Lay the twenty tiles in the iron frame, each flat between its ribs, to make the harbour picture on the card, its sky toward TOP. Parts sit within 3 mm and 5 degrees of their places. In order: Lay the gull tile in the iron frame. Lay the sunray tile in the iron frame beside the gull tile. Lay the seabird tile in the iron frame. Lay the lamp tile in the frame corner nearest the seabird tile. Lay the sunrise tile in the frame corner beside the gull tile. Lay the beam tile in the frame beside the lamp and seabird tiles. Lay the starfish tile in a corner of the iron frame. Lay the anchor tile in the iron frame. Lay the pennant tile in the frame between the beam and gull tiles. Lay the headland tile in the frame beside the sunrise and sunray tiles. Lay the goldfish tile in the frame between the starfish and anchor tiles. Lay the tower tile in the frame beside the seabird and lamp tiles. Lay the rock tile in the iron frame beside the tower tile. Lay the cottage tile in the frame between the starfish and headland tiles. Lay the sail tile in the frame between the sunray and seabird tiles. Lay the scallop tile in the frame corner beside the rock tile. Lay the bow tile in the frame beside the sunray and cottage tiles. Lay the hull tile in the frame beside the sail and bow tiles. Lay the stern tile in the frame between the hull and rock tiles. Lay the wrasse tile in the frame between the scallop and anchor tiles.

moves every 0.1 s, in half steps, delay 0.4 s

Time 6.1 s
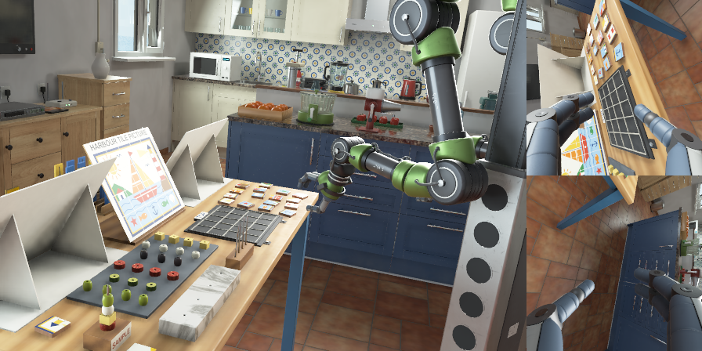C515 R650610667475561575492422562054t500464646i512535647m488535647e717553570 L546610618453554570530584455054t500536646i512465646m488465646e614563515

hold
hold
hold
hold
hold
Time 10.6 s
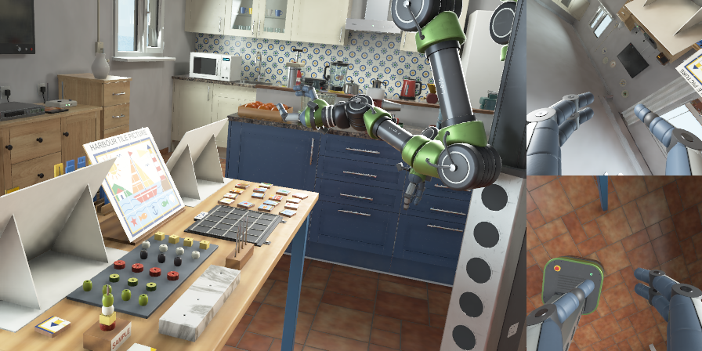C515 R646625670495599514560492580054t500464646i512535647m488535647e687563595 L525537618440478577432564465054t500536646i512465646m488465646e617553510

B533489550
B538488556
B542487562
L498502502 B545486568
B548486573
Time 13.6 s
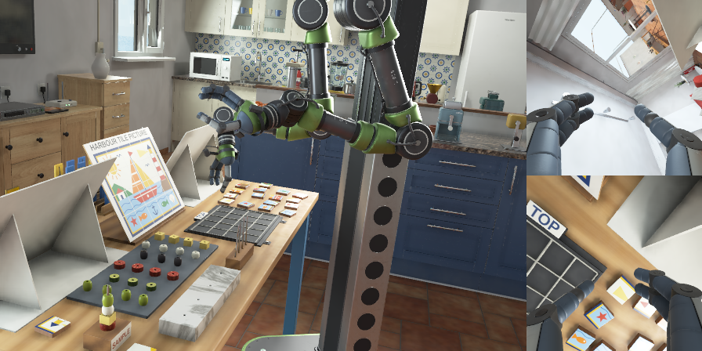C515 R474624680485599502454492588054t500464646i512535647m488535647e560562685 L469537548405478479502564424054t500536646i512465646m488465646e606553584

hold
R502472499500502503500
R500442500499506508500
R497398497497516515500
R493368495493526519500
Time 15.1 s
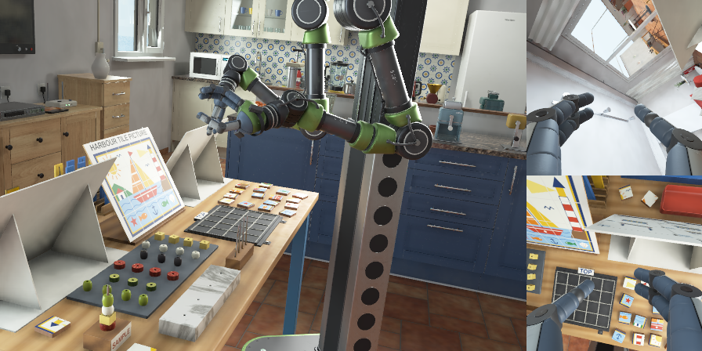C515 R465575680472596497506505600054t500464646i512535647m488535647e555563684 L469537548405478479502564424054t500536646i512465646m488465646e606553584

R351566544498580489500
R358586535499570496500
R368604524502560499500
R374616516502552499500
R383628508502544499500
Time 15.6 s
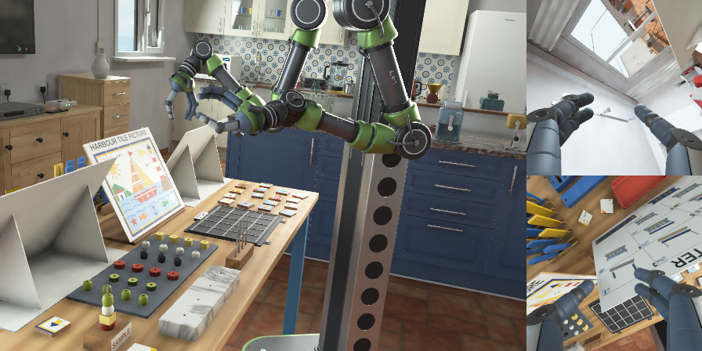C515 R432568694497600500575502566054t500464646i512535647m488535647e519562691 L468537549405478479502564424054t500536646i512465646m488465646e606553584

R393640505503538500500
R412650502501530502500
R428658499503524503500
R446660499503516503500
R465658499501512502500
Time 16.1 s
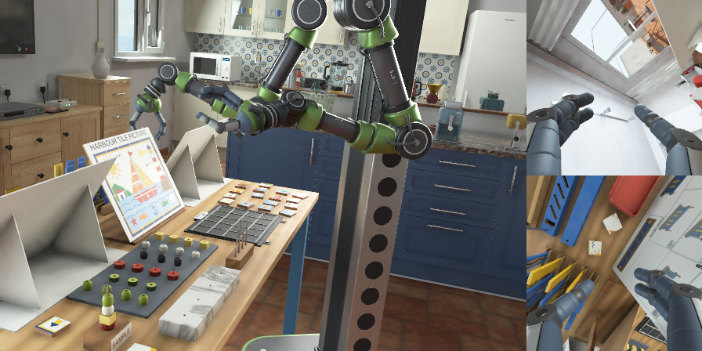C515 R404591699501600499596499529054t500464646i512535647m488535647e504557692 L469537548405478479502564424054t500536646i512465646m488465646e606553584

R482632497501506502500
R496602498
R502560499
hold
R504508499
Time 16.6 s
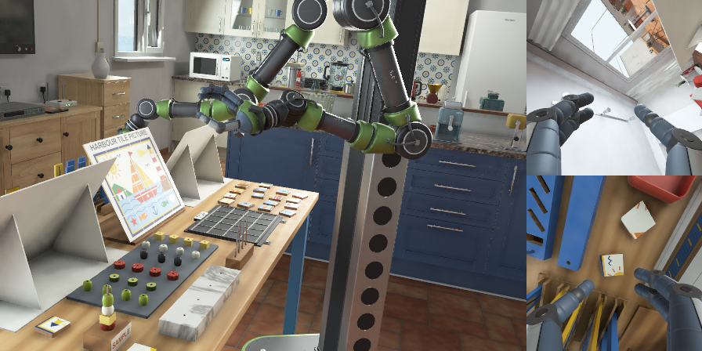C515 R390621699502600500599498515054t500464646i512535647m488535647e491550692 L469537548405478479502564424054t500536646i512465646m488465646e606553584

hold
hold
hold
hold
hold
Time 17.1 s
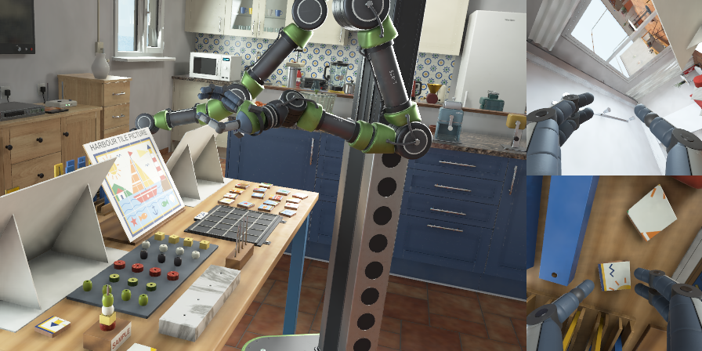C515 R389634699501600500599499513054t500464646i512535647m488535647e486547693 L469537548405478479502564424054t500536646i512465646m488465646e606553584

hold
R503496500
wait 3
R503512500
R503524500
R503528500
R503524500
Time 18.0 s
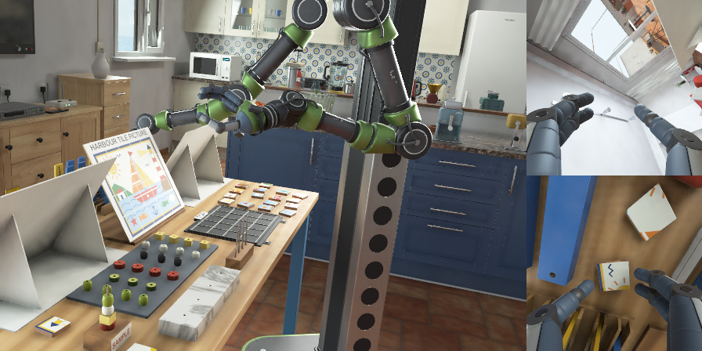C515 R389635699501600500599499514054t500464646i512535647m488535647e486547693 L469537548405478479502564424054t500536646i512465646m488465646e606553584

R503514500
hold
hold
Rt500504500i500496500m500496500
R503500500500502500500t500505500i500495500m500495500
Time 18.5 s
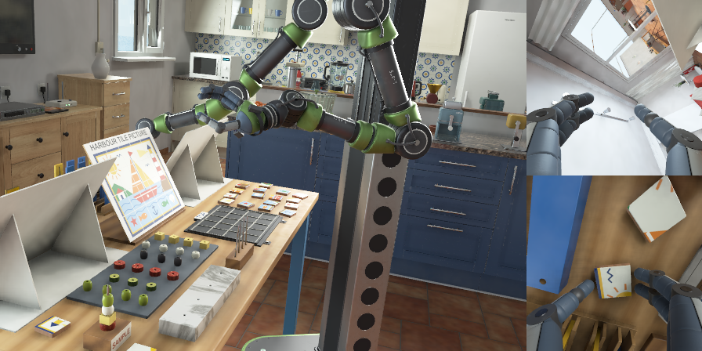C515 R389639699501600500599499514054t500464646i512535647m488535647e483545693 L469537548405478479502564424054t500536646i512465646m488465646e606553584

Rt500505500i500495500m500495500
Rt500502500i500499500m500499500
Rt500505499i500497499m500497499
hold
Rt500505499m500497499
Ri500497500m500497500
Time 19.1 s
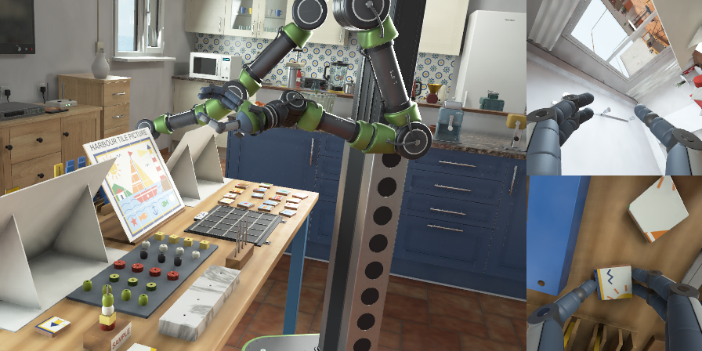C515 R389640699501600500599499513047t500467646i512531647m488531647e483544693 L469537548405478479502564424054t500536646i512465646m488465646e606553584

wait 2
R502484499
R502468499
R502450499
R503440500
R507426502500498500500
R511408506500496500500
R523382512500486500500
R537362518500472500500
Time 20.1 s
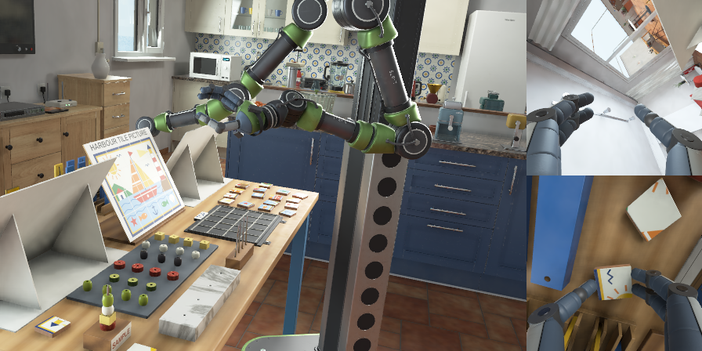C515 R389636699501600500599499513045t500468645i512530647m488530647e486547693 L468537548405478479502564424054t500536646i512465646m488465646e606553584

R554350522500452500500
R566348522500432500500
R578358514500410500500
R585372506500392500500
R583392492500382500500
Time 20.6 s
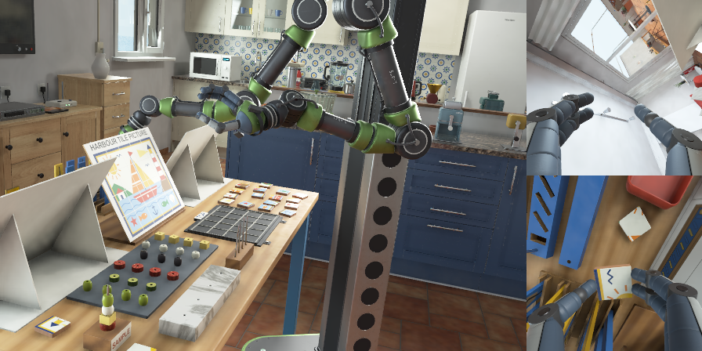C515 R392615700500600500598500520045t500468645i512530647m488530647e495553693 L469537548405478479502564424054t500536646i512465646m488465646e606553584

R577410476500378506500
R576426456504388529500
R575438437504398557500
R576452416507406573500
R570460400513408579500
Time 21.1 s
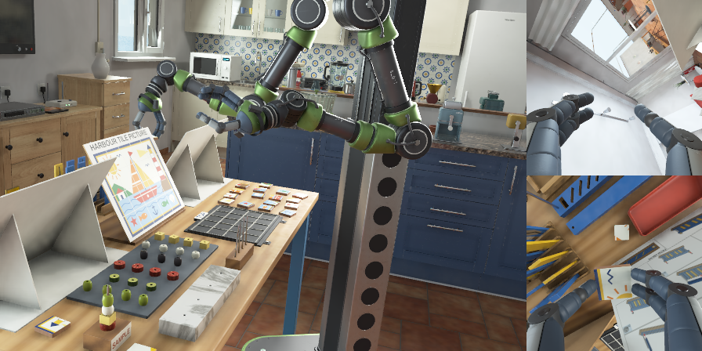C515 R408586703499600501566500575045t500468645i512530647m488530647e501555696 L469537549405478479502564423054t500536646i512465646m488465646e606553584

R560472392526408576500
R550484393537408571500
R540494399551410565500
R535500409561412558500
R530502421569414552500
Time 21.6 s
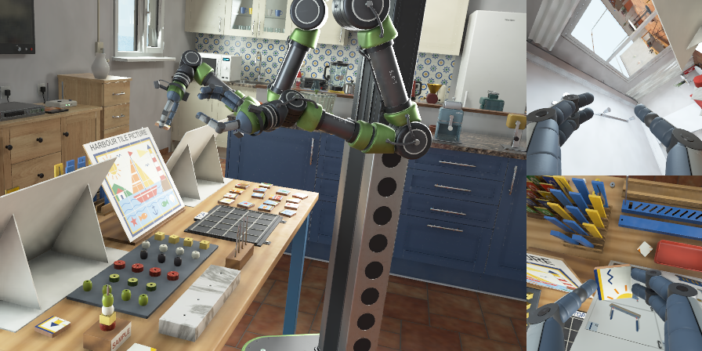C515 R421574691467594497501504600045t500468645i512530647m488530647e518562692 L468537549405478479502564424054t500536646i512465646m488465646e606553584

R526504430575416547500
R524506437579416543500
R521506442582416537500
R520508446586416532500
R519508449587418528500
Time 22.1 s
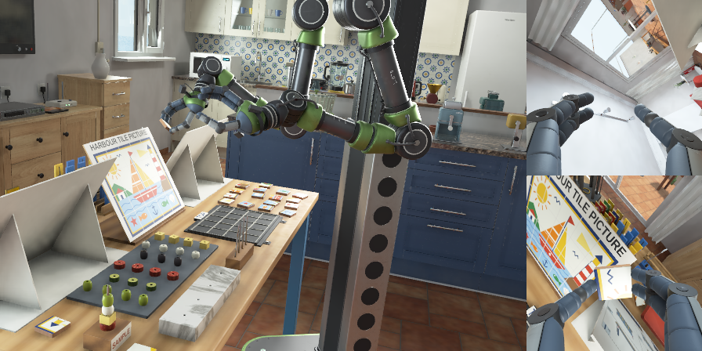C515 R430571670430570488447459574045t500468645i512530647m488530647e538564687 L469537548405478479502564424054t500536646i512465646m488465646e606553584

R519508449588418522500
R519510449589418518500
R520512446589416511500
R523514444589416505500
R524518439590414497500
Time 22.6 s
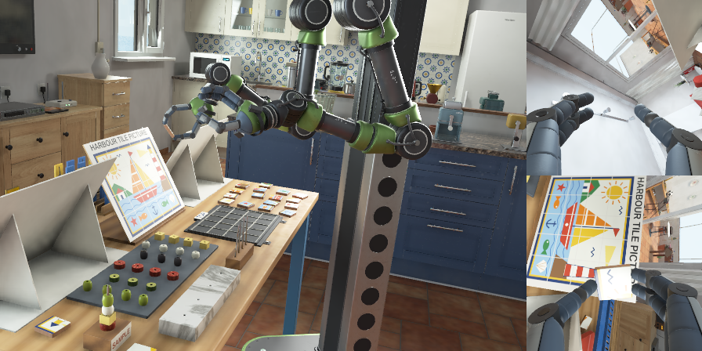C515 R435573655421557478444418488045t500468645i512530647m488530647e543564688 L469537548405478479502564424054t500536646i512465646m488465646e606553584

R530524437587414491500
R536532432584412481500
R545542430579412472500
R556556433574412460500
R565574441567412450500
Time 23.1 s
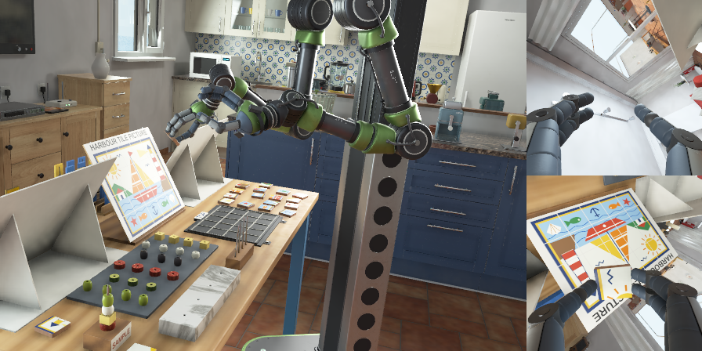C515 R439576643433569472483449416045t500468645i512530647m488530647e539564686 L469537548405478479502564424054t500536646i512465646m488465646e606553584

R577594457559412446500
R583612473551412448500
R584628493537408466500
R580638507522408483500
R568644518510420494500
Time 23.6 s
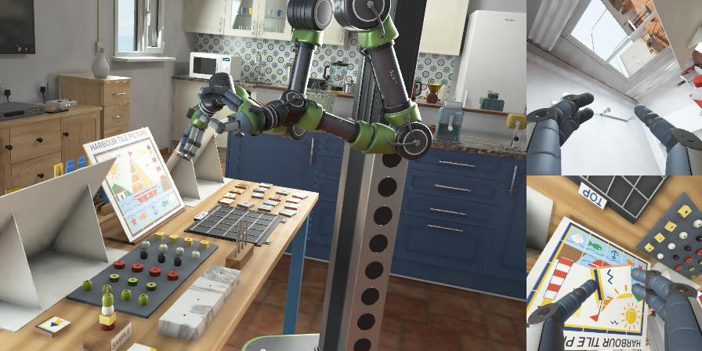C515 R450587628468594486540500409045t500468645i512530647m488530647e532564678 L469537548405478479502564424054t500536646i512465646m488465646e606553584

R553640518502440499500
R533620514499464498500
R518590508497482500500
R507552502
R504524502
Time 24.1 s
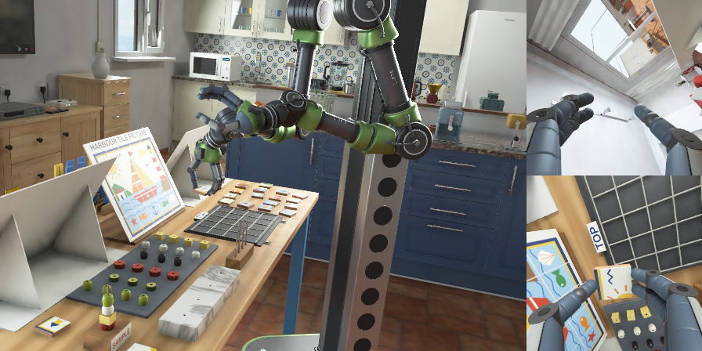C515 R467615626494600503589507454045t500468645i512530647m488530647e539564684 L469537548405478479502564424054t500536646i512465646m488465646e606553584

hold
hold
hold
hold
hold
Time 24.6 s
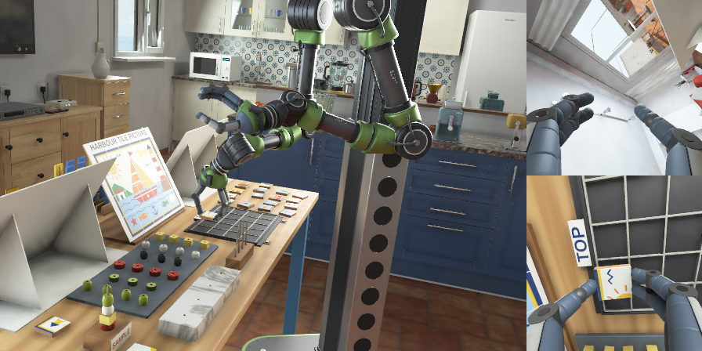C515 R471632628494600502595506470045t500468645i512530647m488530647e542564689 L469537548405478479502564424054t500536646i512465646m488465646e606553584

hold
R498500501
hold
hold
R500498500501498502500
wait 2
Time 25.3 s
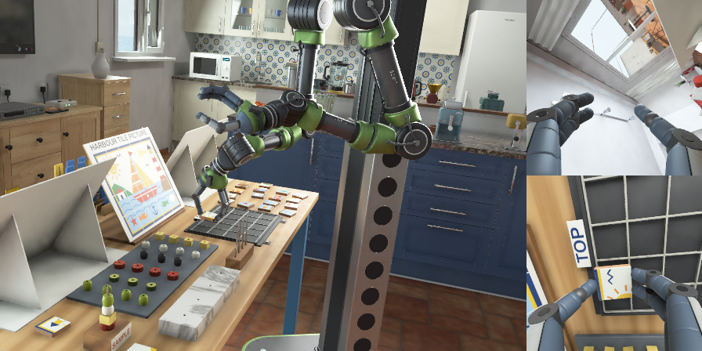C515 R471633628494600502595506469045t500468645i512530647m488530647e543564689 L469537548405478479502564424054t500536646i512465646m488465646e606553584

hold
R501512502497500497500
R500524503496500495500
R500530503
R500526503t500503499
R501516502t500501500i500499500m500499500
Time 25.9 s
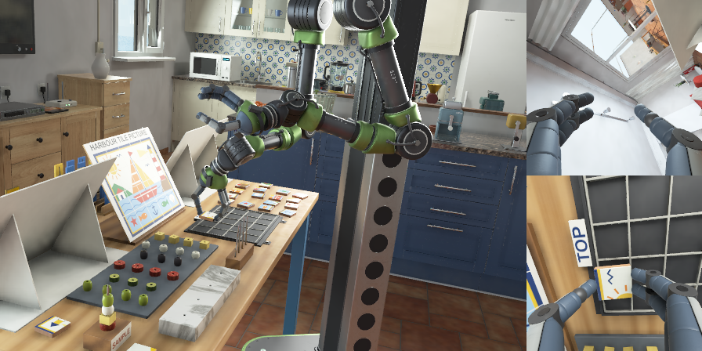C515 R471633628494600502595507470045t500468645i512530647m488530647e542564689 L469537548405478479502564424054t500536646i512465646m488465646e606553584

Rt500499500i500501500m500501500
Rt500498500i500502500m500502500
Rt500496500i500504500m500504500
hold
hold
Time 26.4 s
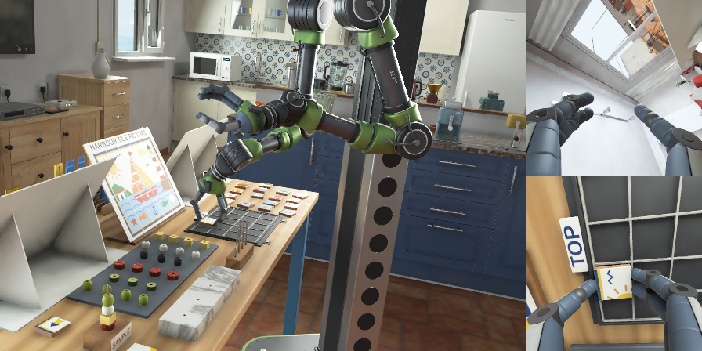C515 R470638628496600501595504470045t500468645i512530647m488530647e542564689 L469537548405478479502564424054t500536646i512465646m488465646e606553584

Rt500499500i500502500
Ri500501500m500501500
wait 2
R501496502 L501494502
R501484502e499486498 L501484502e500486500
R500474500e499474498 L501474502e500474500
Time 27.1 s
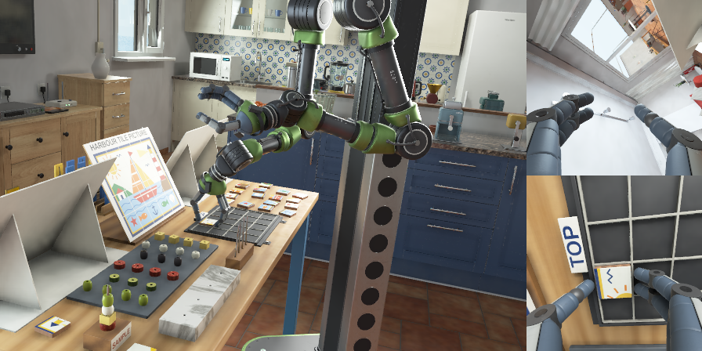C515 R470638628496600501595504470054t500464645i512535647m488535647e542564689 L469537548405478479502564424054t500536646i512465646m488465646e606553584

R500472500e499470498 L501472502e500470500
hold
hold
hold
R501494502
R500470503
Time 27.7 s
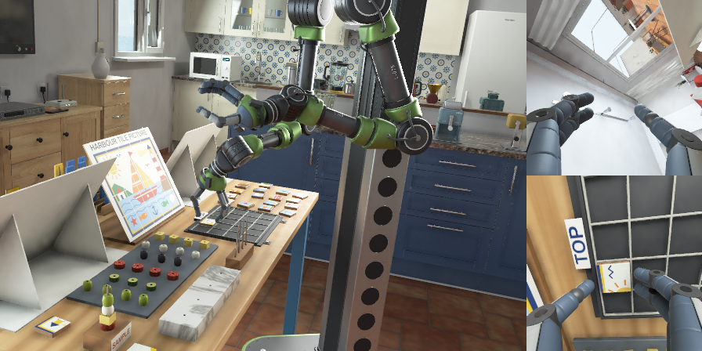C515 R470634628496600501595504470054t500464645i512535647m488535647e542561689 L469533548405478479502564424054t500536646i512465646m488465646e606549584

R495440504
R482400513499504498500
R467370523499508498500
R448354537500512497500
R436352548500514497500
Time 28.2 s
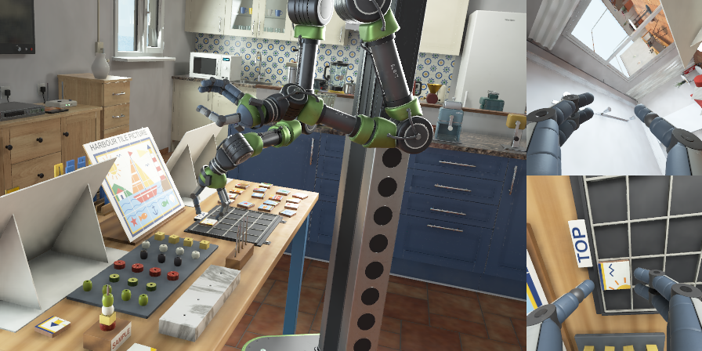C515 R470633628496600501595504470054t500464645i512535647m488535647e542560689 L469533548405478479502564424054t500536646i512465646m488465646e606549584

R423356558502518499500
R416362568500520500500
R411370577499524498500
R409376587500528497500
R406388600500530497500
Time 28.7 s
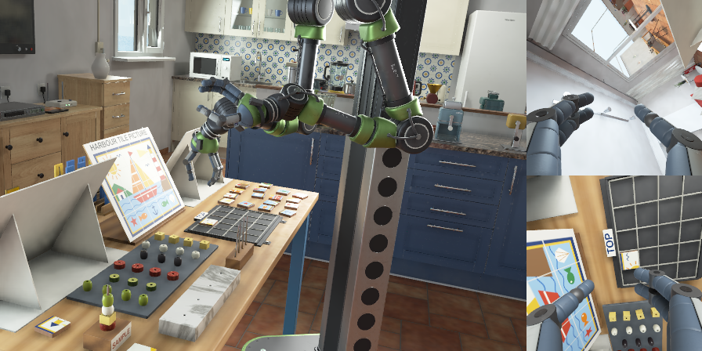C515 R462607634497600500593503464054t500464645i512535647m488535647e542560688 L469533548405478479502564424054t500536646i512465646m488465646e606549584

R408400611500532497500
R411422627500534497500
R412446640500534497500
R415480650502532499500
R419510652502528499500
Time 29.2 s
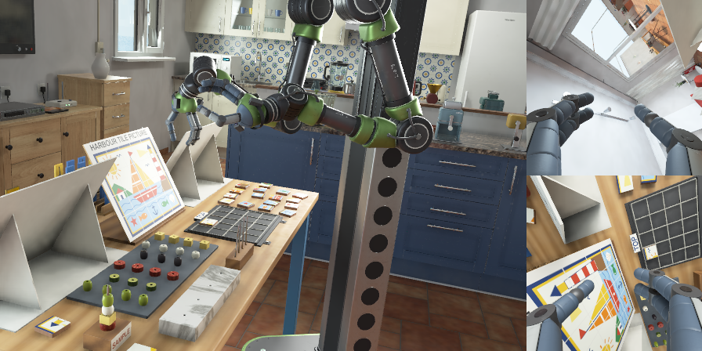C515 R443579650498600499586501448054t500464645i512535647m488535647e528559680 L469533548405478479502564424054t500536646i512465646m488465646e606549584

R422542649502522499500
R424566642502518499500
R428588631501512502500
R432606620501508502500
R440624605
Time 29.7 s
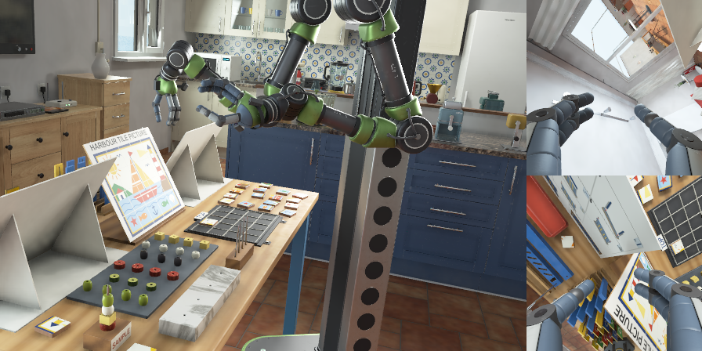C515 R423570683501600499570498428054t500464645i512535647m488535647e511555682 L469533548405478479502564424054t500536646i512465646m488465646e606549584

R445638592
R455652576
R463658561
R474662543
R482658528
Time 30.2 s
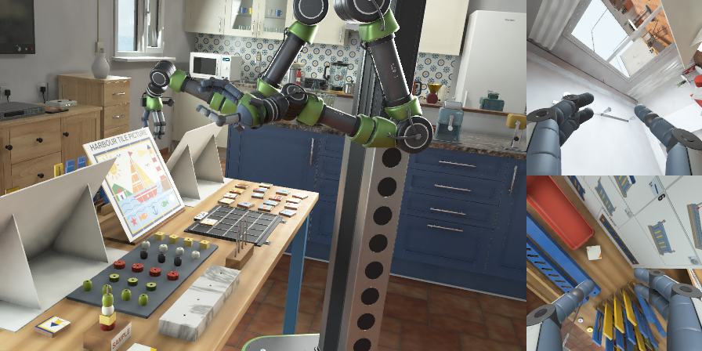C515 R407591709502600499564497423054t500464645i512535647m488535647e503552689 L469533548405478479502564424054t500536646i512465646m488465646e606549584

R493634514
R498600504
R502560499
hold
hold
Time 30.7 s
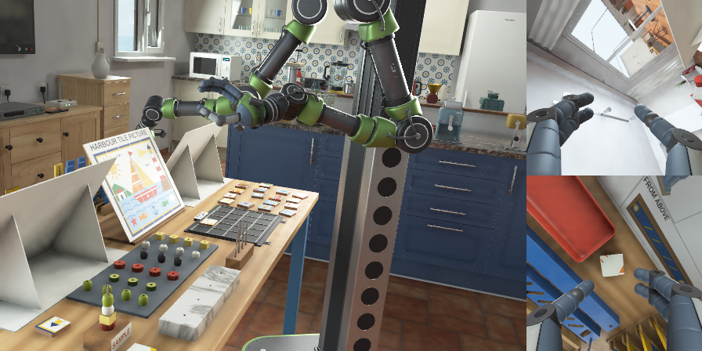C515 R400624721502600499564498423054t500464645i512535647m488535647e494548694 L469533549405478479502564424054t500536646i512465646m488465646e606549584

R503500497
hold
hold
hold
R503512500
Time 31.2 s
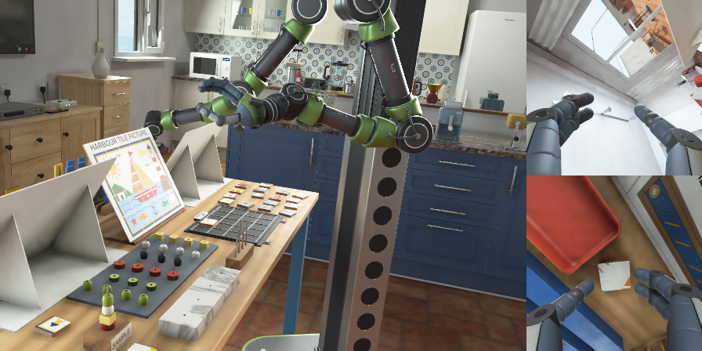C515 R400635721501600499564498423054t500464645i512535647m488535647e489545695 L469533549405478479502564424054t500536646i512465646m488465646e606548584

R503524500501500502500
R503528500
R502524499
R502516499
R502506499
hold
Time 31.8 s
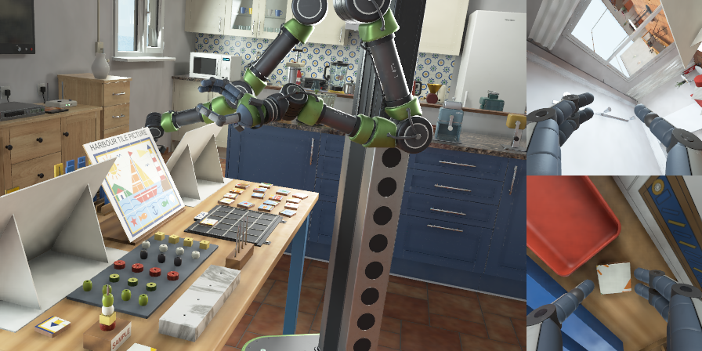C515 R400637721501600499564499423054t500464645i512535647m488535647e488544696 L469533548405478479502564424054t500536646i512465646m488465646e606549584

Rt500504500i500496500m500496500
Rt500505500i500495500m500495500
Ri500495500
Rt500501500i500499500m500499500
Rt500504499i500497499m500497499
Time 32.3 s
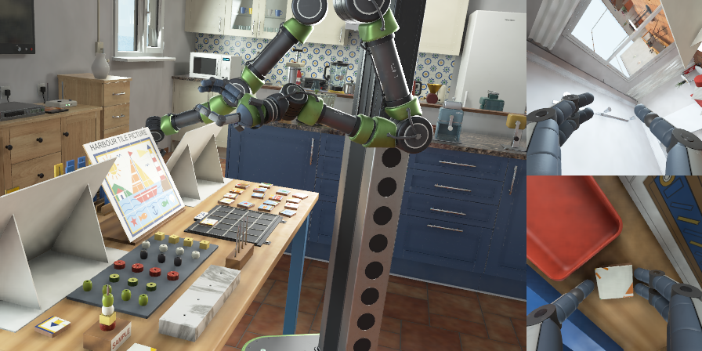C515 R400640721500600500564499423054t500464645i512535647m488535647e486542696 L469533548405478479502564424054t500536646i512465646m488465646e606548584

hold
Ri500496499m500496499
Rt500504500m500497500
Ri500497500
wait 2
R503484500
R503468500
R500450500
R502442499
R503430497
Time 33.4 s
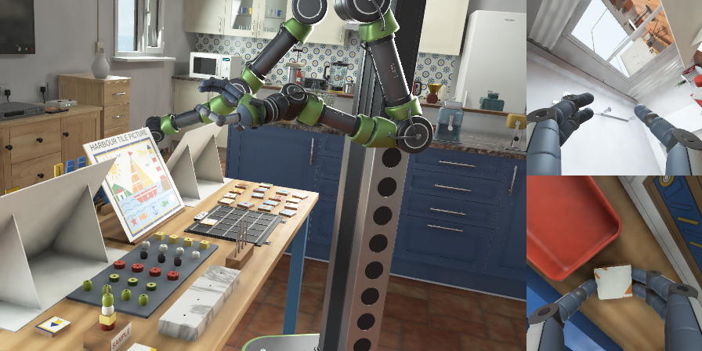C515 R400640721500600500564500423045t500469645i512530647m488531647e486542696 L469533548405478479502564424054t500536646i512465646m488465646e606549584

R502416496500502500500
R501388492500506500500
R500362484500510500500
R500342476500518500500
R502334466499524498500
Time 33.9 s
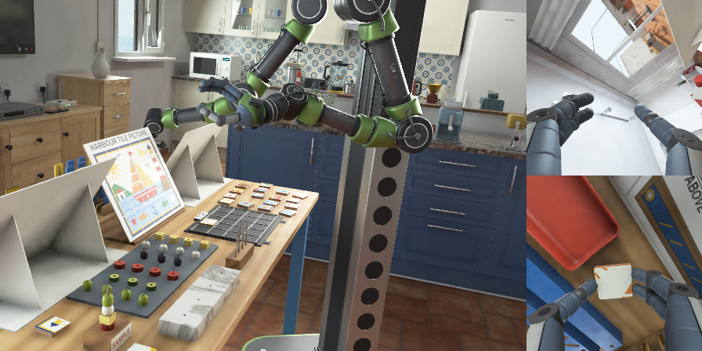C515 R400631721500600500564499423045t500469645i512531647m488531647e492547695 L469532549405478479502564424054t500536646i512465646m488465646e606548584

R504334452499534498500
R505336438500544497500
R509346421500558497500
R514356406500566503500
R525376386504564526500
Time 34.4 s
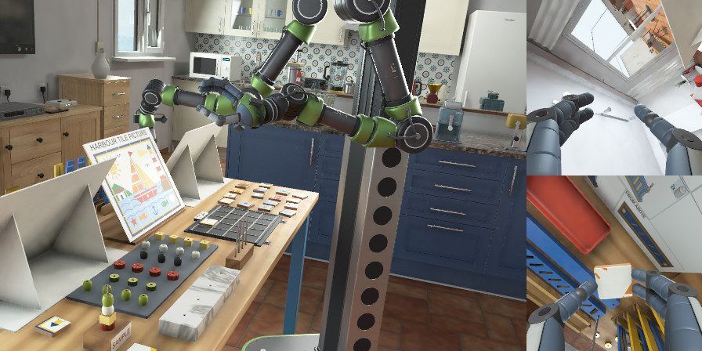C515 R400602717500600500557500418045t500469645i512531647m488531647e496549693 L469533549405478479502564424054t500536646i512465646m488465646e606549584

R539396371507556554500
R557424358499550578500
R573450358483548591500
R579478371457552588500
R577498391435554577500
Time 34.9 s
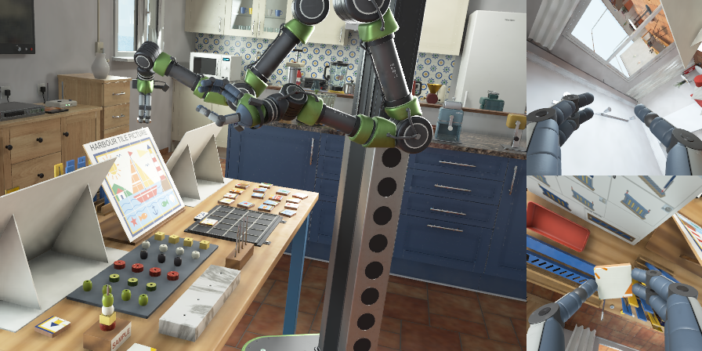C515 R401573703498600500525500403045t500469645i512531647m488531647e489545685 L468533549405478479502564424054t500536646i512465646m488465646e606549584

R567512416415556560500
R557518432402558542500
R549520447395560525500
R545520454392562509500
R541520459391564496500
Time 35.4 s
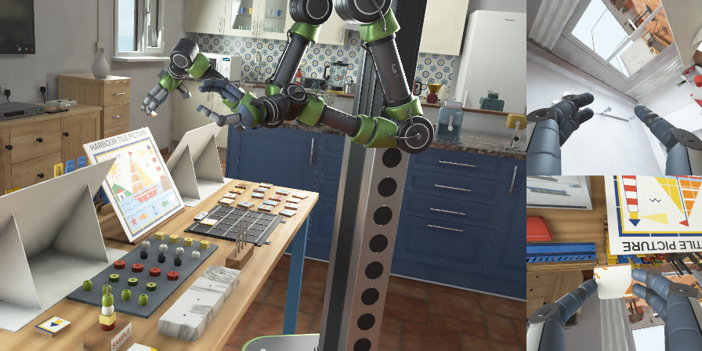C515 R414560672440580498483484403045t500469645i512531647m488531647e516557679 L469532548405478479502564424054t500536646i512465646m488465646e606548584

R541520462393566484500
R541520465397568470500
R539522466401568459500
R540526463406568446500
R545530461414566437500
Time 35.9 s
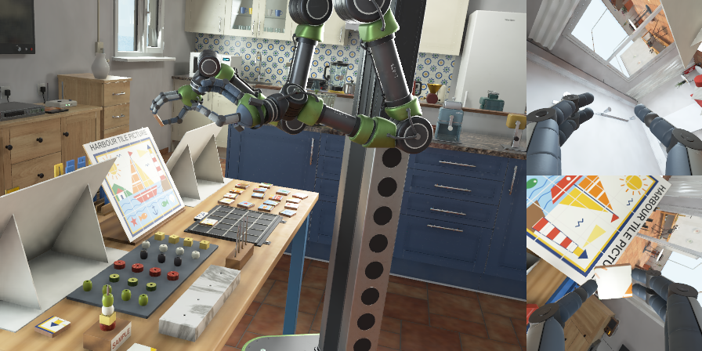C515 R424564659420556480457422454045t500469645i512530647m488531647e534560685 L469533548405478479502564424054t500536646i512465646m488465646e606549584

R553538454425566425500
R562546449438564416500
R578562440459562406500
R593578433480558401500
R603592430507552404500
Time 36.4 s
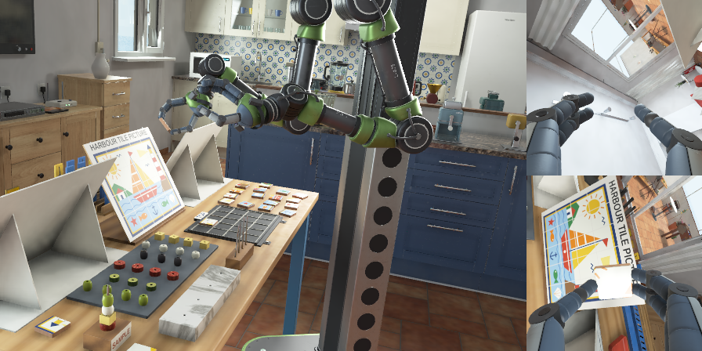C515 R433568651427564477433437539045t500469645i512530647m488531647e537560686 L469533548405478479502564424054t500536646i512465646m488465646e606549584

R606604433525548412500
R606614440526558432500
R605622447520574456500
R604630458510588478500
R599636467503596492500
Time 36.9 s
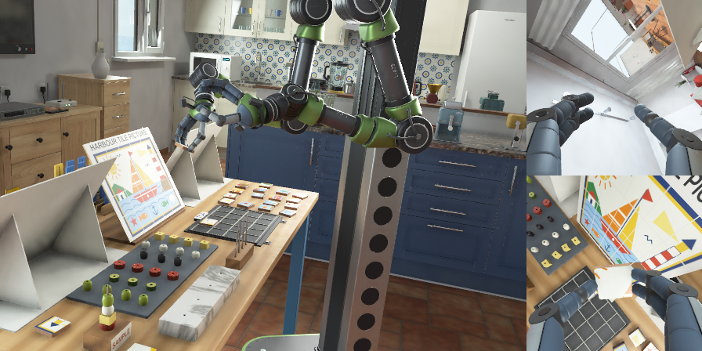C515 R451583638471594482441497581045t500469645i512531647m488531647e534560685 L469533548405478479502564424054t500536646i512465646m488465646e606549584

R584634478500590500500
R566628485498576504500
R543608489498552504500
R524584495498532504500
R511550498
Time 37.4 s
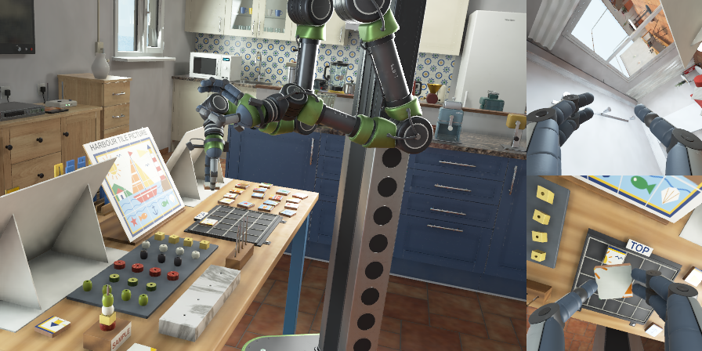C515 R473610627501600502492498600045t500469645i512531647m488531647e544560689 L469533548405478479502564424054t500536646i512465646m488465646e606549584

R506524500
hold
hold
hold
R500514500
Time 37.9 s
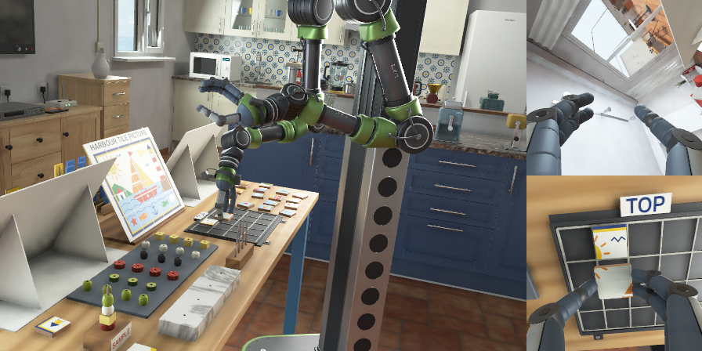C515 R483632624501600501529498596045t500469645i512531647m488531647e551559696 L469533548405478479502564424054t500536646i512465646m488465646e606549584

R500526500498500501500
R500532500
R500528500i500498500
R501518502t500501500i500499500m500499500
Rt500499500i500501500m500501500
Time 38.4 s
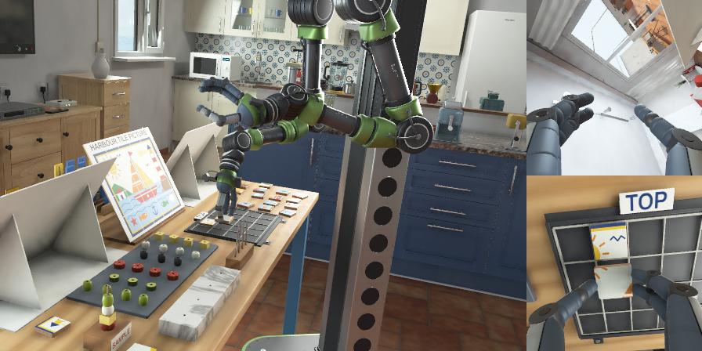C515 R483633624500600501530499595045t500469645i512531647m488531647e551559696 L469533548405478479502564424054t500536646i512465646m488465646e606549584

Rt500498500i500502500m500502500
Rt500496500i500504500m500504500
hold
Ri500503500
R500500500m500503500
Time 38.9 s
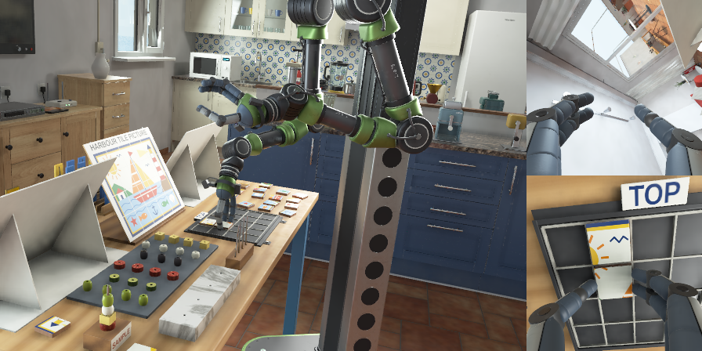C515 R483639624500600500530500595047t500467646i512532647m488531647e551559696 L469533548405478479502564424054t500536646i512465646m488465646e606549584

Ri500502500
Rt500499500
hold
Rm500500501
Rt500499500m500499500
Ri500499500
hold
R501496502 L501494502
R501482502e500482500 L501482502e500482500
R501464502e500464500 L501464502e500464500
R500448500e500450500 L501450502e500450500
R502448499e499448498 L501448502e500448500
